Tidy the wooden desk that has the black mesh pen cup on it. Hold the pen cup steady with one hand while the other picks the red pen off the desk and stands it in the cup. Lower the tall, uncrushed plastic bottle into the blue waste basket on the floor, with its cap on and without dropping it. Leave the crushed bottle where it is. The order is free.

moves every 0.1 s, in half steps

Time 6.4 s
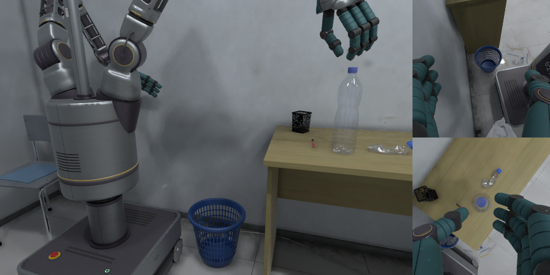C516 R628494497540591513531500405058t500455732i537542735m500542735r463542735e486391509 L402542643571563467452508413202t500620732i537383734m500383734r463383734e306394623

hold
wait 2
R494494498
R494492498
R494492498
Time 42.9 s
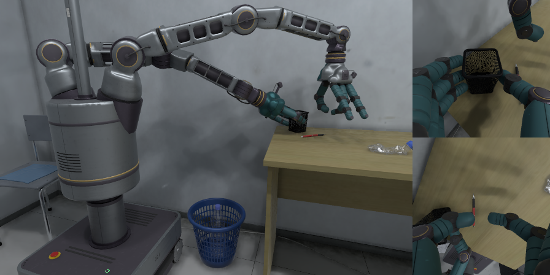C516 R645566558501600500523500403026t500472708i537664707m500526711r463664707e535460537 L614574585583547530534500406071t500552732i537451735m500452734r463454735e442490588

R475550529487524499500
R482530518493514497500
hold
R494494498
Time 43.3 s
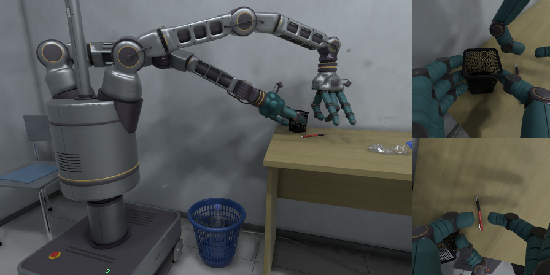C516 R642574563501600493511493401026t500472708i537664707m500526711r463664707e534460543 L614574585583547530534500406071t500552732i537451735m500452734r463454735e442490588

hold
hold
R496496500500500500500
hold
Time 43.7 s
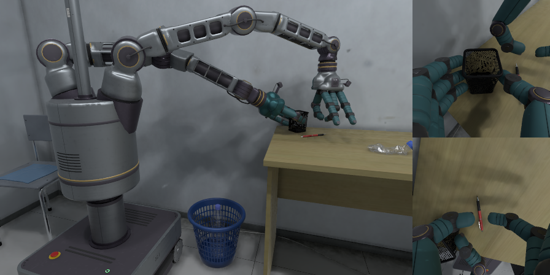C516 R642574563501600493511493401026t500472708i537664707m500526711r463664707e534459543 L614574585583547530534500406071t500552732i537451735m500452734r463454735e442490588

L499496497
hold
hold
R496494498
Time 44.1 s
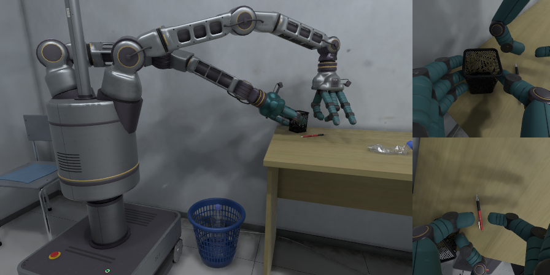C516 R642574563501600493511493401026t500472708i537664707m500526711r463664707e534459543 L615574585583547530534500406071t500552732i537451735m500452734r463454735e442490588

hold
R496500498
R496512500500498500500
R497526503
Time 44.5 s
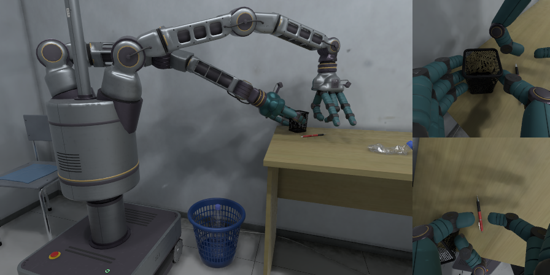C516 R642576563501600493512493401026t500472708i537664707m500526711r463664707e534460543 L614574585583547530534500406071t500552732i537451735m500452734r463454735e442490588

R496536505500498500500e513552501
R495540502500498500500
R496538500
R496532498
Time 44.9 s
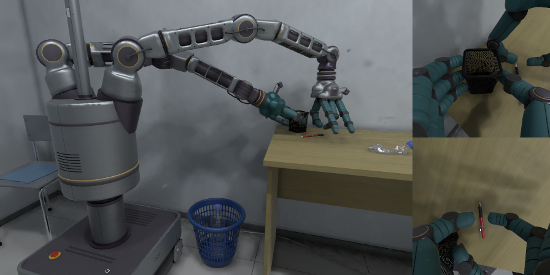C516 R642585564500600493513493401026t500472708i537664707m500526711r463664707e536467543 L615574585583547530534500406071t500552732i537451735m500452734r463454735e442490588

R496522498
R496512498
R496504498
hold
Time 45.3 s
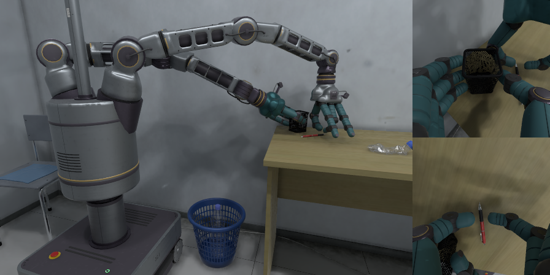C516 R642588564500600493513493401026t500472708i537664707m500526711r463664707e536469543 L615574585583547530534500406071t500552732i537451735m500452734r463454735e442490588

hold
hold
hold
hold
R494494498
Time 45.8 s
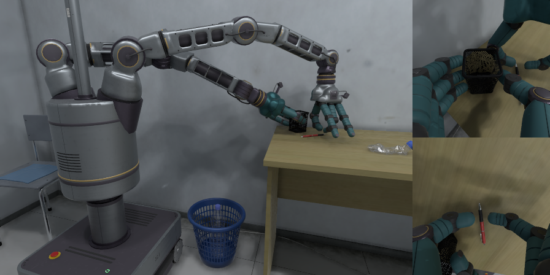C516 R642588564501600493513493401026t500472708i537664707m500526711r463664707e536469543 L615574585583547530534500406071t500552732i537451735m500452734r463454735e442490588

hold
hold
R494496500
hold
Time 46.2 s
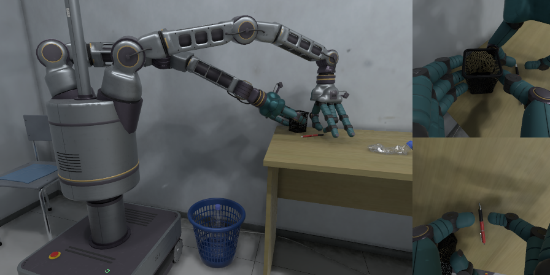C516 R642588564501600493513493401026t500472708i537664707m500526711r463664707e536468543 L615574585583547530534500406071t500552732i537451735m500452734r463454735e442490588

hold
R496498498
R496504498
R496508498
R496508498
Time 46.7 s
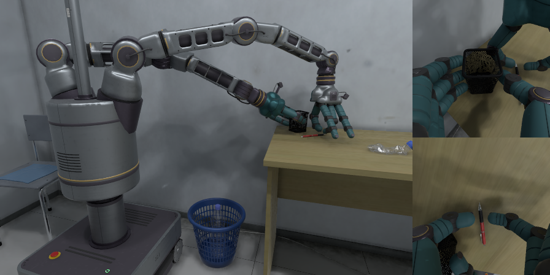C516 R642590564500600493513493401026t500472708i537664707m500526711r463664707e536469543 L614574585583547530534500406071t500552732i537451735m500452734r463454735e442490588

R496506498499500497500
R496504498
R496504500
R496506498
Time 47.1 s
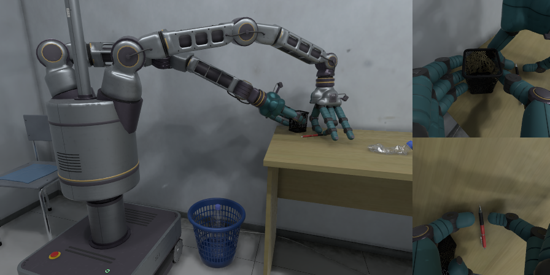C516 R642592564501600493513492401026t500472708i537664707m500526711r463664707e536470544 L614574585583547530534500406071t500552732i537451735m500452734r463454735e442490588

R496508498
R496508498
R494494498
hold
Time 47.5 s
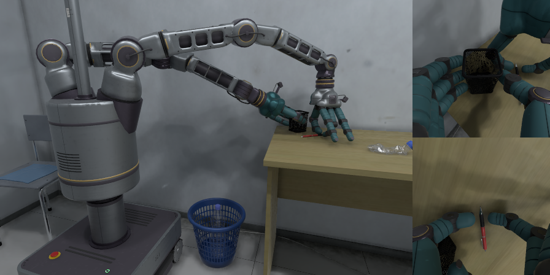C516 R642593564501600493513493401026t500472707i537664707m500526711r463664707e537471544 L614574585583547530534500406071t500552732i537451735m500452734r463454735e442490588

Rt500499502
Rt500499501
hold
hold
Rt500503500m500496500
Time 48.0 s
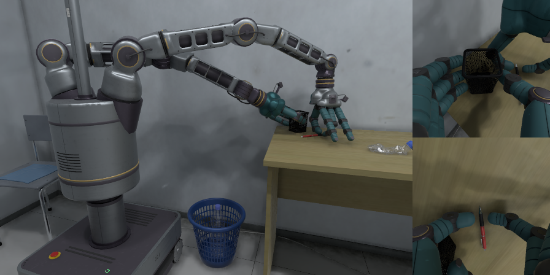C516 R642593564501600493513493401026t500472708i537664707m500526711r463664707e536470544 L615574585583547530534500406071t500552732i537451735m500452734r463454735e442490588

Rt500505500m500495500
Rm500495500
Rt500504500m500495500
Rt500503500m500495500
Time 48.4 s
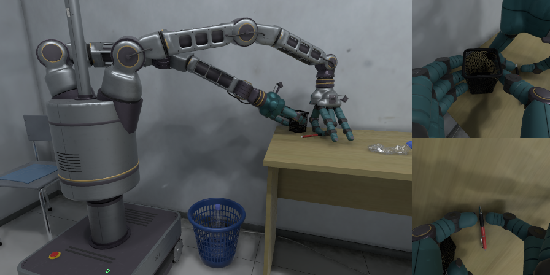C516 R642593564501600493513493401015t500477708i537664707m500520711r463664707e536470544 L615574585583547530534500406071t500552732i537451735m500452734r463454735e442490588

Rt500503500m500495500
Rt500503500m500495500
Rt500504500m500495500
Rt500504500m500495500
